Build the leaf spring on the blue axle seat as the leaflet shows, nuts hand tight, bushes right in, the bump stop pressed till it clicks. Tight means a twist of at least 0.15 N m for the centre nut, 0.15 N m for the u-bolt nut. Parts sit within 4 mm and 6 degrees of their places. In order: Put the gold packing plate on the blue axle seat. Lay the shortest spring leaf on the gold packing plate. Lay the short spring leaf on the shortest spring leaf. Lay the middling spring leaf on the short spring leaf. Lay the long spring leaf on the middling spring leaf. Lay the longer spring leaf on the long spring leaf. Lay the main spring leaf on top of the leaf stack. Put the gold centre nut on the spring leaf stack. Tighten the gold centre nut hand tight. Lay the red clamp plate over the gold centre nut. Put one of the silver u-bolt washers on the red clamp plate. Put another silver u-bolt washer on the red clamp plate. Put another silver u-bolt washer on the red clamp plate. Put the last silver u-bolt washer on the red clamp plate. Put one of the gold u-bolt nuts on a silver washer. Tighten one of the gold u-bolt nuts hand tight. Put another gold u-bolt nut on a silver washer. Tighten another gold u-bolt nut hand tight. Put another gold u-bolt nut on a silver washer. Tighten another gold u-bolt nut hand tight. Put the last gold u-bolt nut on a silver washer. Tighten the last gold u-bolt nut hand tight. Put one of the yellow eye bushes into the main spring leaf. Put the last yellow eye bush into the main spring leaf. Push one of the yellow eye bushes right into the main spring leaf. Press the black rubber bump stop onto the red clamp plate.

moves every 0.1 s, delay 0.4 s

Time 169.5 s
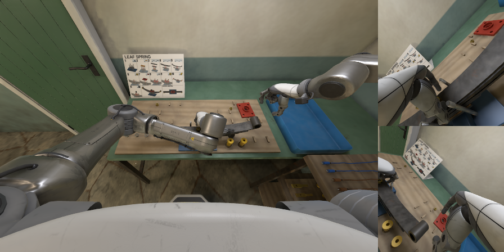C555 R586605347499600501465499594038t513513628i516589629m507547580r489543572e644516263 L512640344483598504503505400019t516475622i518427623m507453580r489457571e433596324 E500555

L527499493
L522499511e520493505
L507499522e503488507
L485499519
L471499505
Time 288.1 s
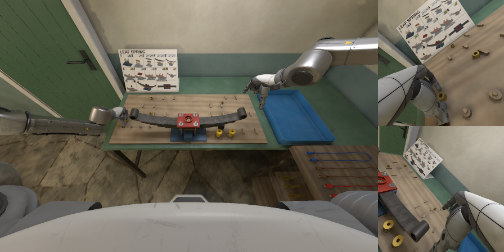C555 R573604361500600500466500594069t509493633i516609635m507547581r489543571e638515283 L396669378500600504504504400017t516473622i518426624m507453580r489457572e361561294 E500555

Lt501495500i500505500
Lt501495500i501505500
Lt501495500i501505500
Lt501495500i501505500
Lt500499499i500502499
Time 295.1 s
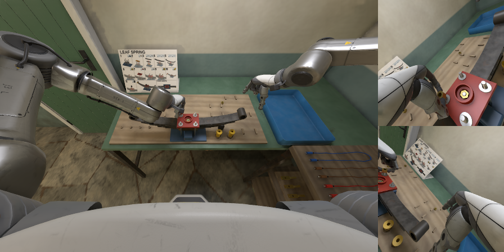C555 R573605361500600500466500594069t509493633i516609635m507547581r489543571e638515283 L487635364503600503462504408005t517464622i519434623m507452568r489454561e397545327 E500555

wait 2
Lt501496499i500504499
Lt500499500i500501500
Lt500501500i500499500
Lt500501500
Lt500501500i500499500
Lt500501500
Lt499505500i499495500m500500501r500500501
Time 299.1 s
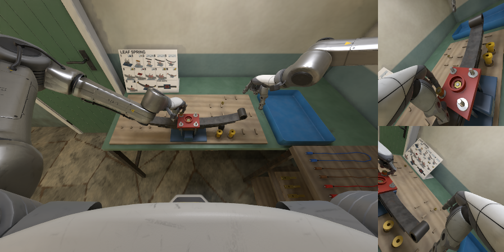C555 R573605361500600500466500594069t509493633i516609635m507547581r489543571e638515283 L489637361502600503441504420017t516472622i517424625m507453580r489457571e397544327 E500555

L487500479t501497499e486501493
L508501475t500499500
L522499487
L527500503i501505499
L513499518i501506499
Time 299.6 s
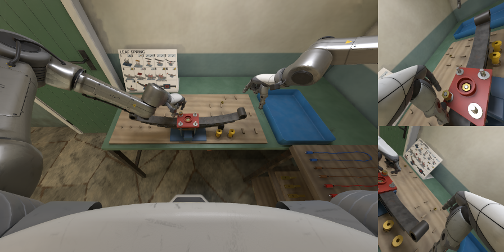C555 R573605361500600500466500594069t509493633i516609635m507547581r489543571e638515283 L483636365502600504441504420016t516472622i518427623m507453580r489457571e392542324 E500555

L491499523i500502500
L475499512i499500500e487496493
L471499496i500499500e480497489
L487500480e485503492
L508499475e501505501
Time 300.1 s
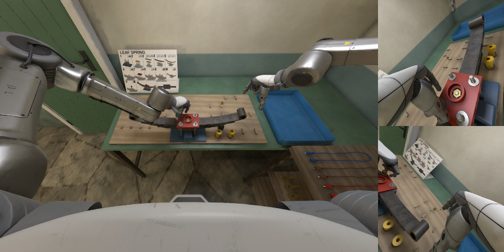C555 R572605361500600500466499594069t509493633i516609635m507547581r489543571e637515283 L491637366502600503440504420018t515475623i518427623m507453580r489457571e397543327 E500555

L522499485e515504509
L527499503i501505499e524502513
L513500518i501506499e517498509
L491499523i500502500e500496500
L476499513i499500500e485496493
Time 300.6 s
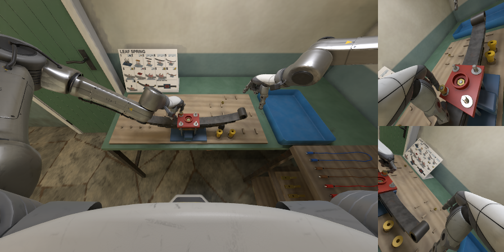C555 R573604361500600500466500594069t509493633i516609635m507547581r489543571e638515283 L486636361503600504441505419019t516472622i516420625m507453580r489457571e395544325 E500555

L472499496t501495499i500499500e479499489
L487500480e486502493
Re500503502 L507500475e501507501
L523499486e516506509
L527500503i501505499e523501513
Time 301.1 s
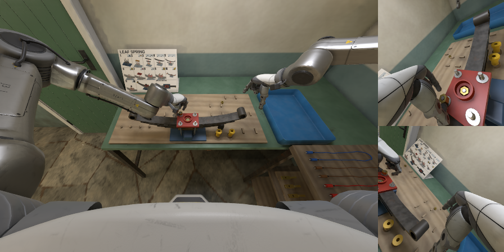C555 R572604361500600500466499594069t509493633i516609635m507547581r489543571e637515283 L485636368502600504441504420016t516473623i517427624m507453580r489457571e393542325 E500555

L513499518i501506498e518497509
L491499522i500502500e500497500
L476498513i499500500e486497493
L471499496i500499500e477500488
L486500480e486503492
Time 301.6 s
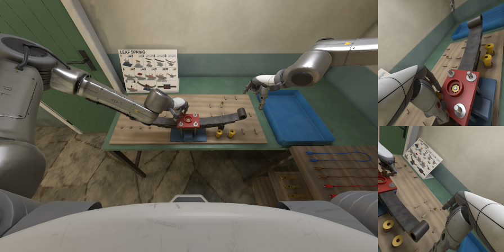C555 R573605361500600500466500594069t509493633i516609635m507547581r489543571e637515283 L491637364502600504441504420015t516472622i518426624m507453580r489457571e398543328 E500555

L508500474e502506501
L523498486e516505509
L527499503i501505499e524501513
L513499519i501506499e517498509
L491499523i500502500e502494501
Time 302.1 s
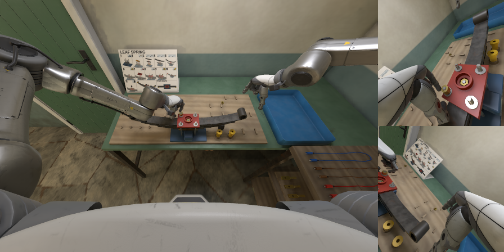C555 R573604361500600500466500594069t509493633i516609635m507547581r489543571e638515283 L484637363503600504441505420016t516472622i517425624m507453580r489457571e393544324 E500555

L475500512t500499500
L472500495t501494499i500499500
L486500480
L508499475t500499500
L523499486
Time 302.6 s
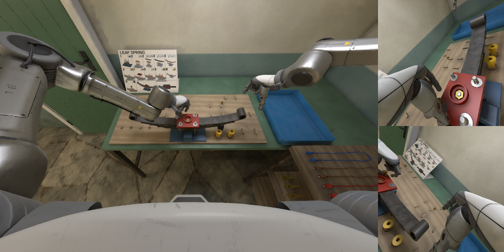C555 R572605361500600501466499594069t509493633i516609635m507547581r489543571e637516284 L488637368502600503441504420020t515476623i518427623m507453580r489457571e395543327 E500555

L527500503i501505499e524502513
L512499518i501506499e518496509
L491499523i500502500e503494501
L476499513i499500500e486498493
L472500495t501494499i500499500e477501488
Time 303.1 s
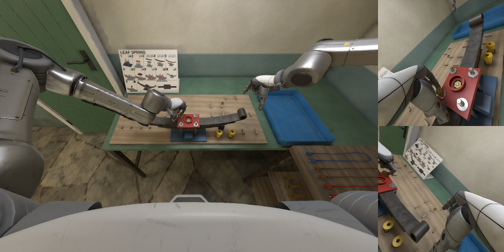C555 R573605361500600500466500594069t509493633i516609635m507547581r489543571e638516283 L489638361503600503441504420017t516472622i517424624m507453580r489457571e397545327 E500555

L484500486e486502492
L502500493t500499500e501502501
L513498500e512500507
L512499498e512501506
L506499496t500501500e507502503
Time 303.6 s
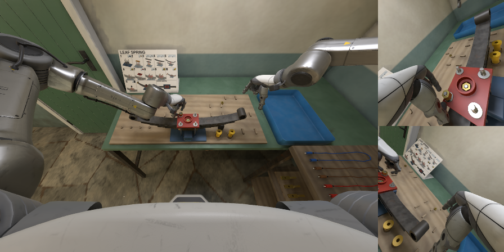C555 R573604361500600500466500594069t509493633i516609635m507547581r489543571e638515283 L483637366502600504441504420016t516472622i518427624m507453580r489457571e392543324 E500555

Le502503501
L499499498
hold
hold
hold
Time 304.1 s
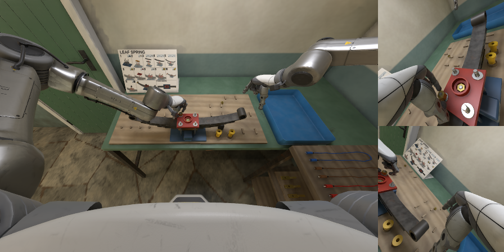C555 R573605361500600500466500594069t509493633i516609635m507547581r489543571e637515283 L487637365502600504441504420016t516472622i518426624m507453580r489457571e394544326 E500555

hold
L496499502
L492498503500499499500
L488499499
L488499492
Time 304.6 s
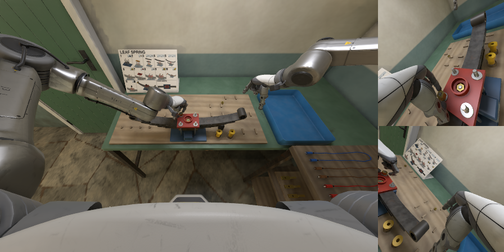C555 R573605361500600500466500594069t509493633i516609635m507547581r489543571e638515283 L487637365502600504441504420016t516472622i518426624m507453580r489457571e395544326 E500555

L502500484e501500501
L517500483e512502508
L526500495
L521499512i501507499
L502498522
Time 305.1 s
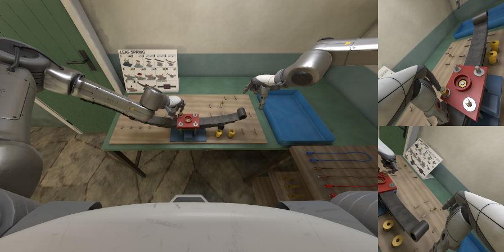C555 R573605361500600500466500594069t509493633i516609635m507547581r489543571e638515283 L483637364503600504441505419016t516472622i518426624m507453580r489457571e392544324 E500555

L482499519i500501500
L471500505t501497500
L477501486t501493499i500499500
L497500476t501497500e494501497
L517499478t500499500
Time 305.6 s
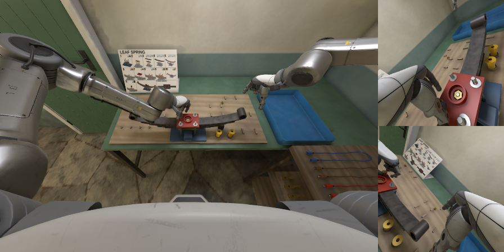C555 R572605361500600500466499594069t509493633i516609635m507547581r489543571e637515283 L490637367503600503441504419021t515477623i518427624m507453580r489457571e396544327 E500555

L527499495
L523499512t500501500i501507498
L502498522
L481499519i500501500
L470500505
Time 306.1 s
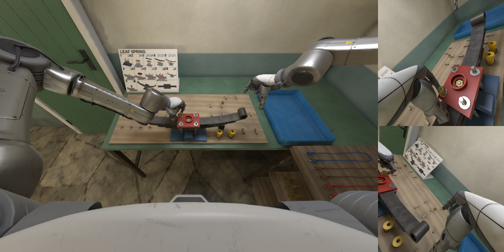C555 R573604361500600500466500594069t509493633i516609635m507547581r489543571e638515282 L488637360503600503441505419017t516471622i517422625m507453580r489457571e396545326 E500555

L476500487t501493499e482498490
L497500476t501497500e494501497
L517499478t500499500
L526500494
L523499511t500501500
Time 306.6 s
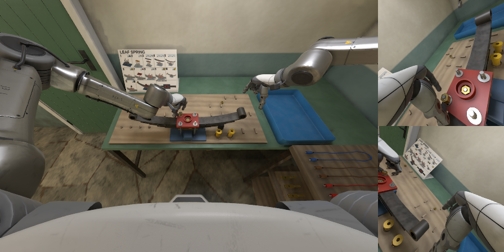C555 R572604361500600500466500594069t509493633i516609635m507547581r489543571e638515283 L485637367503600503441504419017t516473622i518427624m507453580r489457571e392544324 E500555

L502498522
L482499520
L470499505
L476500486t501493499e481500489
Re499498503 L497500476e495502497
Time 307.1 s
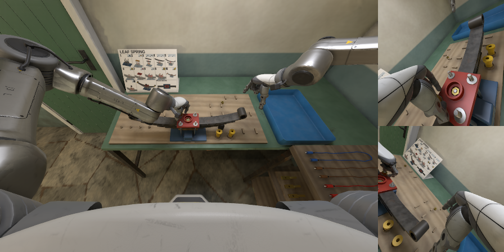C555 R573604361500600500466499594069t509493633i516609635m507547581r489543571e637515283 L491637365503600503441504419016t516472622i518427624m507453580r489457571e398544328 E500555

L517499478t500499500e511504506
L527498495e521503512
L523500511t500501500i501506498e524501512
L502499522e509496505
L482499519
